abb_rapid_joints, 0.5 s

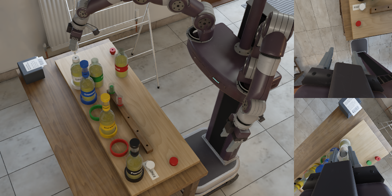R joints 28 55 10 52 -1 43 3, 608 -485 316, 29 -17 -94, -51 -86 -1, 32. L joints 41 -3 33 120 24 27 -83, 305 344 336, 19 -8 -98, -35 -94 1, 60. Torso joints 869. Base. Camera 986 795 1478, -35 -53 -77, -86 51 4
T_ROB_R: MoveAbsJ [28.2,54.9,9.7,52.2,-0.6,43.4,2.9], vmax, fine, tool0;
T_ROB_R: g_MoveTo 32.5;
T_ROB_L: MoveAbsJ [41.0,-3.3,32.8,120.3,24.0,26.8,-82.6], vmax, fine, tool0;
T_ROB_L: g_MoveTo 60.0;
Set_torso [868.7];
Set_base [0.0,0.0,0.0];

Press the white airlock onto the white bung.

T_ROB_R: MoveAbsJ [28.2,55.6,10.3,52.2,-1.0,41.8,3.1], vmax, fine, tool0;
T_ROB_R: g_MoveTo 0.0;
T_ROB_L: MoveAbsJ [40.9,-3.3,32.8,120.3,23.9,26.8,-82.5], vmax, fine, tool0;
